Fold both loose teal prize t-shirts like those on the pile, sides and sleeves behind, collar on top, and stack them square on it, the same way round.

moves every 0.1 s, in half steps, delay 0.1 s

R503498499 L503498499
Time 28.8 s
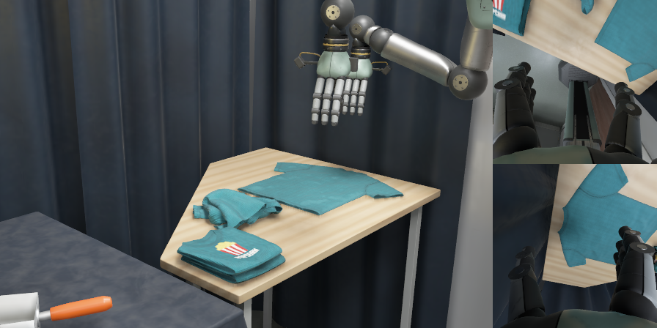C517 R590594715501600500463501407126t500425645i523574647m500574647r477574647e651566655 L554578608500600501537499593126t500576645i523426647m500426647r477426647e530479544

R497498497500504500500t500503500i500496500m500496500r500496500 L500500500500496500500t500496500i500504500m500504500r500504500
R489498491500512500500t500507500i500493500m500493500r500493500 L494504504500488500500t500492500i500508500m500508500r500508500e499492506
R483498488500518500500t500510500i500490500m500490500r500490500 L491506505500482500500t500490500i500510500m500510500r500510500e499484508
R481498488500520500500t500511500i500490500m500490500r500490500 L491504507500480500500t500489500i500510500m500510500r500510500e499486508
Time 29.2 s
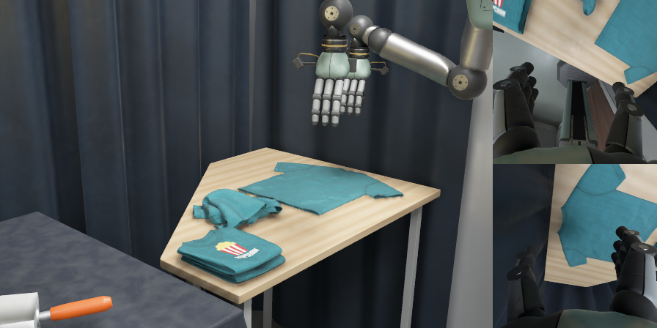C517 R587594713501600500456501410118t500431646i523566647m500566647r477566647e651566656 L553579609501600501529499596117t500569645i523434647m500434647r477434647e530478546

R480498487500522500500t500509499i500490499m500490499r500490499 L491504507500480500500t500491500i500510500m500510500r500510500
R479498484500522500500t500507499i500489499m500489499r500489499 L489506506499480502500t500492500i500511500m500511500r500511500
R479496484499524502500t500506500i500489500m500489500r500489500 L489506506499478502500t500494500i500511500m500511500r500511500
R477496483499526502500t500506500i500489500m500489500r500489500 L488506508502474501500t500494500i500511500m500511500r500511500
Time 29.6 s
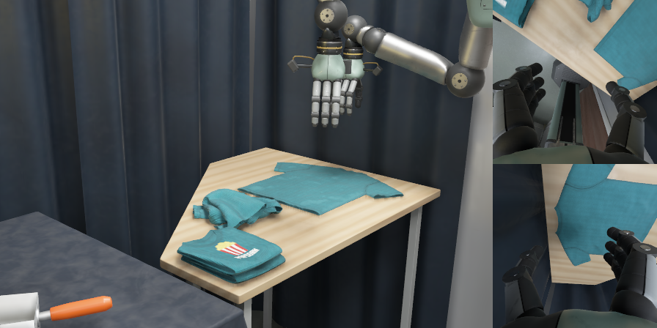C517 R583594711501600500443501418098t500440645i523555646m500555646r477555646e651565658 L551580611500600500516500599098t500560646i523445647m500445647r477445647e530478547

R473498482500528500500t500507500i500489500m500489500r500489500 L487508510502474501500t500494500i500511500m500511500r500511500
R471498481500530500500t500508500i500489500m500489500r500489500 L485508509500472500500t500493499i500511500m500511500r500511500
R471496481500530500500t500509500i500488500m500488500r500488500 L484508511500470500500t500492499i500512500m500512500r500512500
R469496480500532500500t500510500i500488500m500488500r500488500 L484510511500468500500t500490500i500512500m500512500r500512500
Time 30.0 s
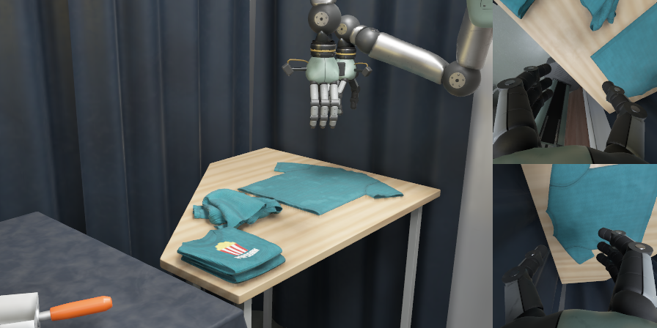C517 R577594707501600500426501432078t500446645i523542646m500542646r477542646e649565660 L547582613500600501495499600078t500553645i523457647m500457647r477457647e530480548

R466496479500534500500t500510500i500494500m500494500r500494500 L484510511500468500500t500490500i500510500m500510500r500510500
R466496479499534502500t500510500i500495500m500495500r500495500 L484510513499466502500t500490500i500505500m500505500r500505500
R466498477499536502500t500510500i500496500m500496500r500496500 L481510514499464502500t500490500i500504500m500504500r500504500
R465496476500538500500t500510500 L482510512500466500500t500490500
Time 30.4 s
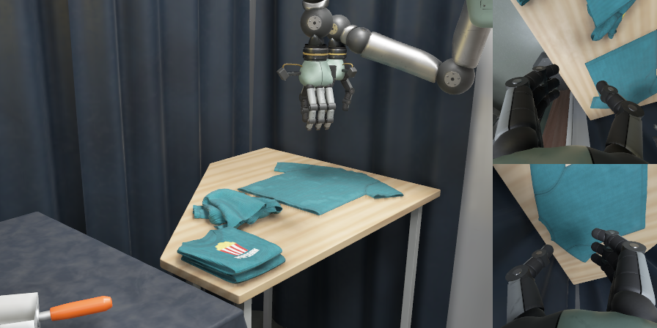C517 R568594702501600500410500457057t500458645i523533647m500533647r477533647e644563664 L543585617500600500466500594056t500542645i523468647m500468647r477468647e530484551

R464496478500536500500t500500499i500499500m500499500r500499500 L482510512502466501500t500499500i500501500m500501500r500501500
R466496479500536500500t500508498i500495499m500495499r500495499 L482510512502466501500t500492499i500505499m500505499r500505499
R468496478500536500500t500502500i500499500m500499500r500499500 L484510513500466500500t500498500i500501500m500501500r500501500
R468496478501534503500t500505500 L484510513500466500500t500495500
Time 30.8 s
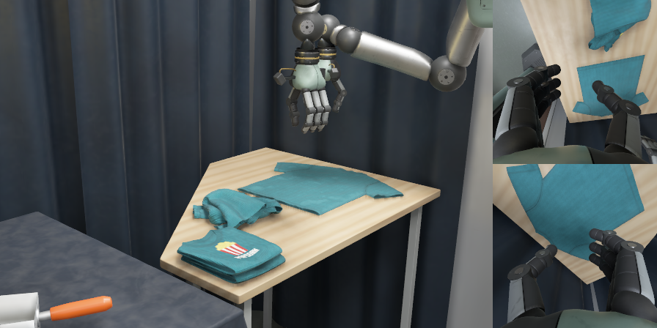C517 R560593698501600500401501484047t500465644i523529646m500529646r477529646e640562667 L538588620501600500443500582046t500535645i523471646m500471646r477471646e531487552

R469498480501532503500t500503500i500499500m500499500r500499500 L484508511499468502500t500493499i500502500m500502500r500502500
R469496480500530500500t500511498i500495499m500495499r500495499 L485506509499470502500t500497500i500499500m500499500r500499500
R471496481500530500500t500502500i500501500m500501500r500501500 L487508510500472500500
R473496482499528502500 L487508510500474500500i500498500m500498500r500498500
